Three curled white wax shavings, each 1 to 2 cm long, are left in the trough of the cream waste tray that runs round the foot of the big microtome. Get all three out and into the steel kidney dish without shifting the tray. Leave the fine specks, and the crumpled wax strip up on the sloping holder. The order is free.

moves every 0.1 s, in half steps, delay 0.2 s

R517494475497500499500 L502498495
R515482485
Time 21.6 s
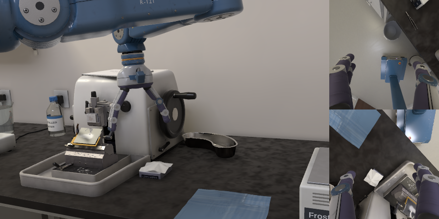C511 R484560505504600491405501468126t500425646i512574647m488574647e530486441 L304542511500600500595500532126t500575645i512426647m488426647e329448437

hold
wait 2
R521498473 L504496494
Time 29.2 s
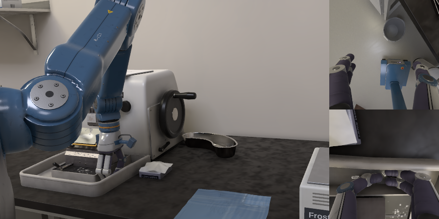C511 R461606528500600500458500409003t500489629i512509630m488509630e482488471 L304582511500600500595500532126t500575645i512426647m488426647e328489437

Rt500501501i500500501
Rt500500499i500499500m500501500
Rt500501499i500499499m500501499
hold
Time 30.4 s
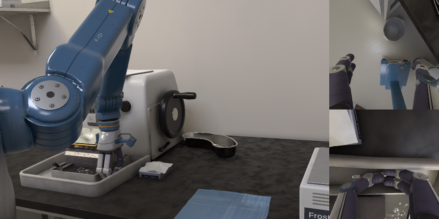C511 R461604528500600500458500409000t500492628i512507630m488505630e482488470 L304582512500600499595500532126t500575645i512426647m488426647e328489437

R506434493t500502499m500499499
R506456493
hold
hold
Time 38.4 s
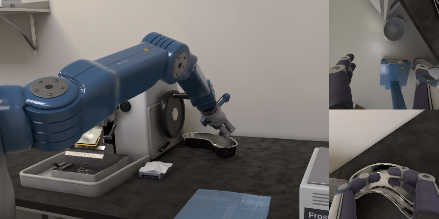C511 R547588584531567567565536433014t500484630i512515631m488515631e504516471 L304582511500600499595500532126t500575645i512426647m488426647e328489437

R493494479498502501500t500499500i500501500m500501500
R487494462495504504500t500488500i500513500m500513500
R477490442492506508500t500481504i500525510m500525510
R467486421488508512500t500476513i500528516m500528516
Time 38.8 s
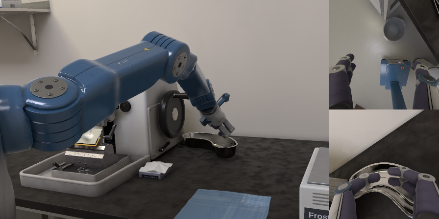C511 R546588584531568566564536433015t500484630i512516631m488515631e504515471 L304582511500600499595500532126t500575645i512426647m488426647e328489437

R459484407485510515500t500479514
R453486398482514519500
R447488395477516523500i500503502m500503502
R441490397476518524500
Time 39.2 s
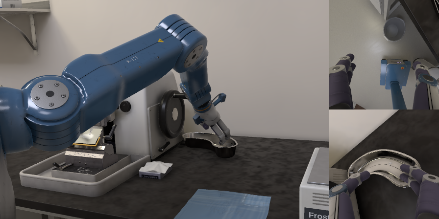C511 R539587571528576559557536426070t500457643i512544646m488544646e512508461 L304582511500600499595500532126t500575645i512426647m488426647e328489437

R438490400474520525500m500501500
R437492403474522525500t500499500
R437494407474522525500
R434496411475524522500
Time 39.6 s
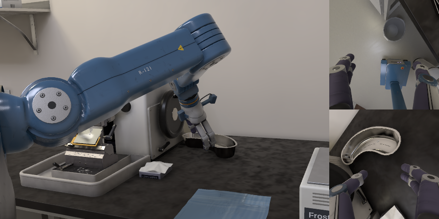C511 R526585554521587544541533415075t500454645i512546647m488546647e523509448 L304582511500600499595500532126t500575645i512426647m488426647e328489437

R432498414475526522500
R428498416474526520500
R424498418476528519500
R421498419478530519500
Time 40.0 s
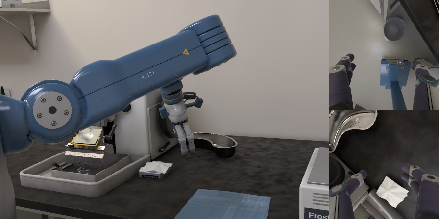C511 R511585540513595527521524405077t500453645i512546647m488546647e525510445 L304582511500600499595500532126t500575645i512426647m488426647e328489437

R417498421479530518500
R417500425480530515500
R415500426481530513500
R412500425483530512500
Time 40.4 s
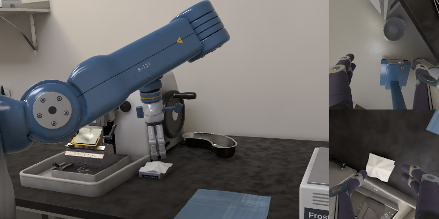C511 R493585528506599512500513401077t500453645i512546647m488546647e522503445 L304582511500600499595500532126t500575645i512426647m488426647e328489437

R410498426484530509500
R413500427488530507500
R414500429490528507500
R412500430492526506500
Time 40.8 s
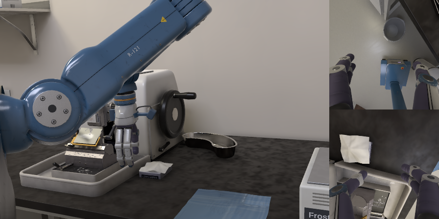C511 R473585515502600502478503402077t500453645i512546647m488546647e514491448 L304582511500600499595500532126t500575645i512426647m488426647e328489437

R417502436493524505500
R427504445495520504500
R441506452497514503500
R458510464497510503500
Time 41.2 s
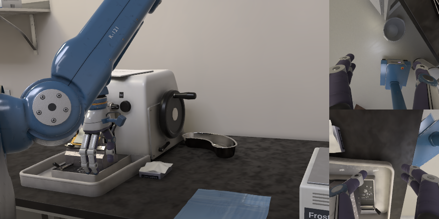C511 R455585503500600498461498408077t500453645i512546647m488546647e498477450 L304582511500600499595500532126t500575645i512426647m488426647e328489437

R473512473499508503500
R489508485
hold
hold
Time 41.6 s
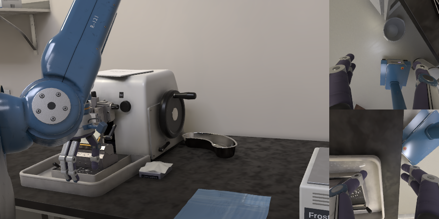C511 R446587498499600497455497411077t500453645i512546647m488546647e483469451 L304582511500600499595500532126t500575645i512426647m488426647e328489437

hold
hold
hold
R507500497
